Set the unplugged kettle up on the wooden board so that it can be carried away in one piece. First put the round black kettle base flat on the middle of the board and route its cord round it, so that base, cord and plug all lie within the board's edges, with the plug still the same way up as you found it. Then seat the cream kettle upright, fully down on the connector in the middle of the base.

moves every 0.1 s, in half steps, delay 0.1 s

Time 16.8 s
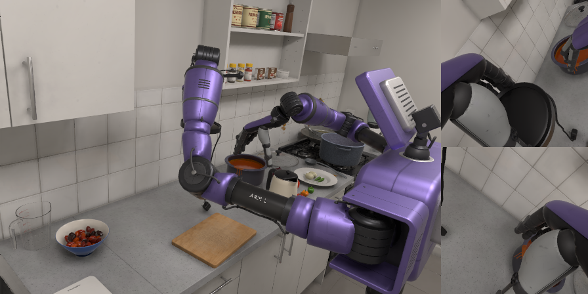C519 R552647656500600500426500567168t526482716i537682718m507683719r478684713l451681680e680604694 L489599623500600502515502401168t525518716i537323720m507317720r478322713l451323682e496610503

hold
R501498494502498499500t500502501i500499501m500499500r500498500l500499501 L503492498
R496498488504494495500t500509502i500495501m500497500 L503486498
R489500479506488488500t500504501m500495500r500495500l500497502 L503478498t500481505i502507502
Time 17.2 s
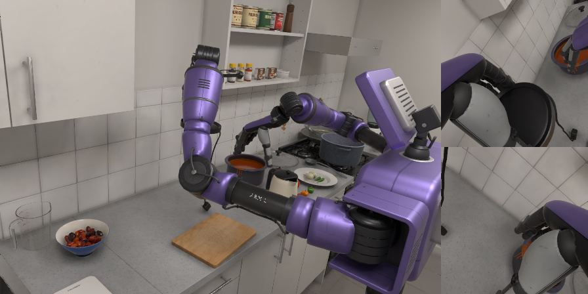C519 R552647655501600501425500566168t526483717i537682719m507683719r478683713l451680681e680604694 L489599623500600502515502401168t525518716i537324720m507317720r478322713l451323682e496610503

R483500468509480483500t500504500i500495500m500495500r500495500 L502472496
R476502455515472476500t500510500i500489500m500488500r500488500l500493504 L498466491
R470504447521466474500t500507500i500489500m500488500r500488500l500491504 L496460488
R468504441523462475500t500510500i500488500m500488500r500488500l500490504 L492456483
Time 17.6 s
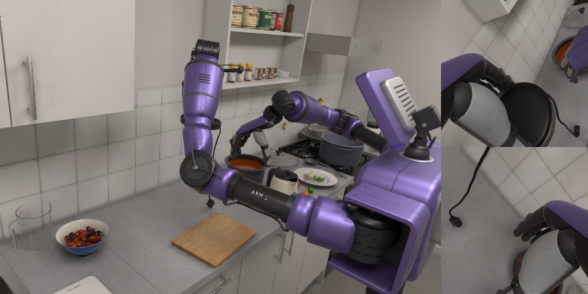C519 R548648648519597513414510549146t526496718i537667720m507669719r478670713l451672685e665598686 L488593622500600502515502401168t526518716i537323720m507316720r478322713l451323682e497605504

R469506440526462475500t500511500i500490500m500488500r500488500e416474443 L487458480
R471506439529460478500t500512500i500488500m500488500r500488500l500494503e423476443 L486460478
R473508438528458481500t500512500i500488500m500488500r500488500l501489504e433480445 L485460477501498502500
R475510438528456484500t500511500i500489500m500488500r500488500l501481504 L485460477
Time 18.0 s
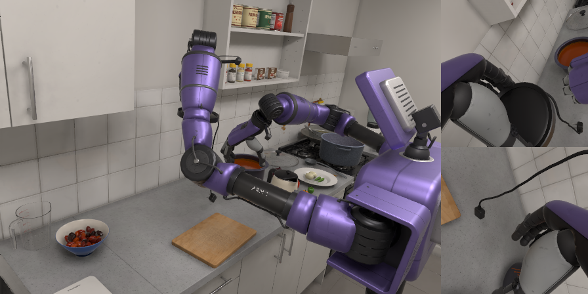C519 R542649638530588536406521527122t526507718i537654719m507656719r478656713l451664688e651592676 L484586619501600502515502401168t526518716i537323720m507316720r478322713l451323682e497600504

R477508440529456485500t500511500i500488500m500488500r500488500l500483502 L486460478
R477510440530454487500t500510500i500488500m500488500r500488500l500489500 L486460478
R477516440531454489500t500510500i500488500m500488500r500488500l500491499 L486462475
R475524444530452490500t500510500i500489500m500488500r500488500l500491500 L485460477
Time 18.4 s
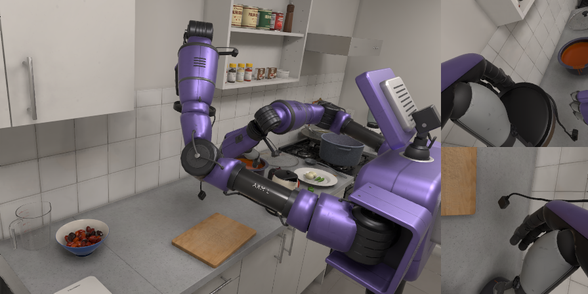C519 R536650627524572565405531501093t526521718i537639720m507641719r478641713l452643691e639586663 L480578614500600502516502401168t526518716i537323720m507316720r478322713l451323682e497594502

R476530448531452491500t500510500i500495500m500495500r500495500l500495500e474502472 L486460478
R474536452531450494500t500501500i500499500r500496500l500497500e480502477 L487462480
R472540453529448495500t500508499i500494499m500497499 L491466482t500481505m498513502
R473544455530448497500t500502500i500498500m500497500 L493476485
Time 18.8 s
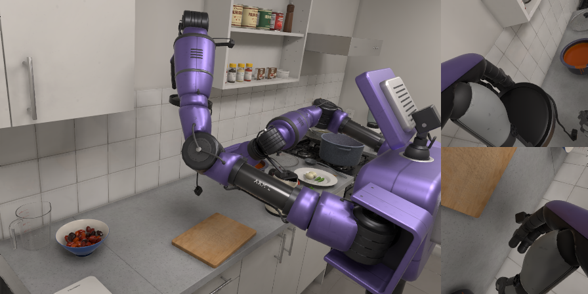C519 R528656618501551586412542477077t526529718i537632720m507633719r478632713l452635691e632583654 L476571610501600502516502401168t526518716i537323720m507316720r478322713l451323682e498588500

R472544461530448500500t500508500i500496500m500498500 L497482490e506484505
R472546461529446498500t501519497i500492499m500494499 L501488494e506488505
R474546462528444501500t499500500i500502500m500500501
R474546467527444502500t500494500m500501500
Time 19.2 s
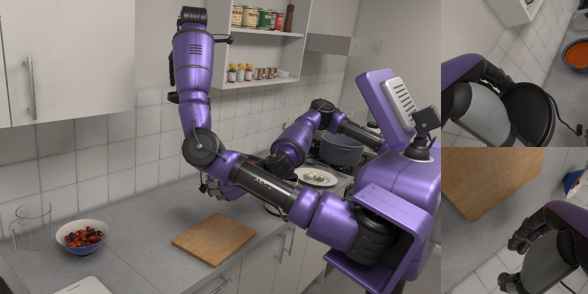C519 R518664610466527590426552457054t527545716i536623719m507627718r478631713l452634691e629583650 L475568608500600502516502401168t526518716i537323720m507316720r478322713l451323682e498585499

R474546469528444504500t499489502i500506501e518524534
R475542474525446503500m500501500e522520536
R479538476521452504500e526522541
R487528483514462502500e526528541
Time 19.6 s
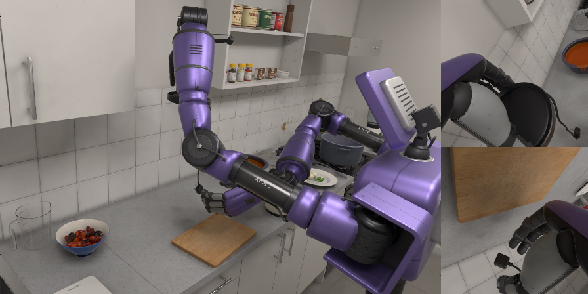C519 R509672602432505574444560444070t526534718i537630720m507630719r478631713l452635691e630586653 L475568608500600502516502401168t526518716i537323720m507316720r478322713l451323682e498585498

R491520489508474501500e524530537
R496510495504486499500e519530531
R502504496500494497500e511520517
hold
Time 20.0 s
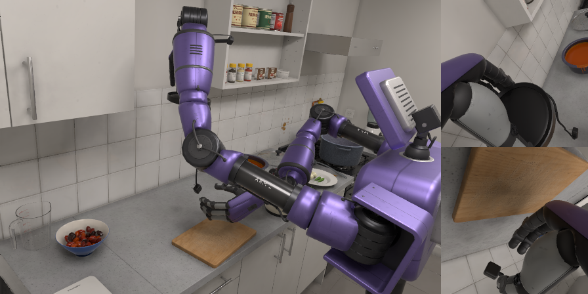C519 R507676599421499562452564440070t526534718i536630720m507630719r478631713l452635691e633591658 L475568608500600502516502401168t526518716i537323720m507316720r478322713l451323682e498585498

hold
hold
hold
hold
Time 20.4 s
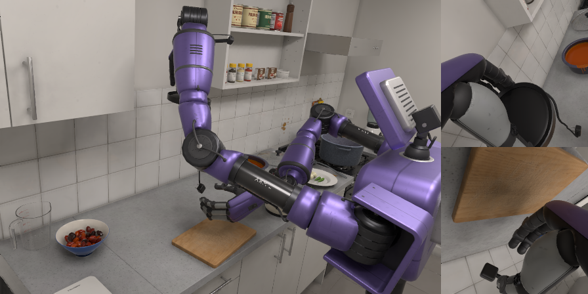C519 R507676599421500561453564439070t526534718i536630720m507630719r478631713l452635691e634590659 L475568608500600502516502401168t526518716i537323720m507316720r478322713l451323682e498585498

R503496498
hold
L506496498
hold
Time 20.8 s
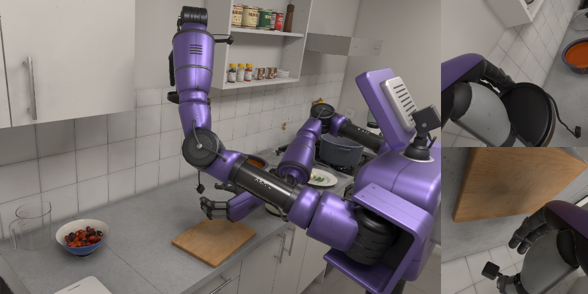C519 R507676599421500561453564439070t526534718i536630720m507630719r478631713l452635691e634590659 L475568608500600502516502401168t526518716i537323720m507316720r478322713l451323682e498585498

R502498496 L503496498
hold
hold
hold
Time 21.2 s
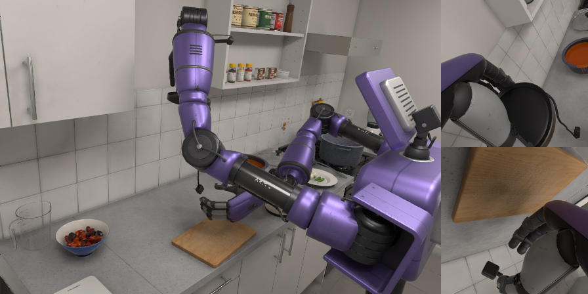C519 R507676599421500561453564439070t526534718i536630720m507630719r478631713l452635691e634590659 L475568608500600502516502401168t526518716i537323720m507316720r478322713l451323682e498585498

hold
hold
hold
hold
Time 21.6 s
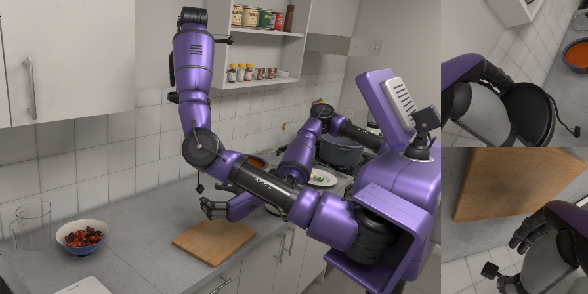C519 R507676599421500561453564439070t526534718i536630720m507630719r478631713l452635691e634590659 L475568608500600502516502401168t526518716i537323720m507316720r478322713l451323682e498585498

hold
R500500503501500502500m500499500
R497502510501500504500t500502500i500499500r500499500l500499500
R493506518502500506500m500499500e511550524
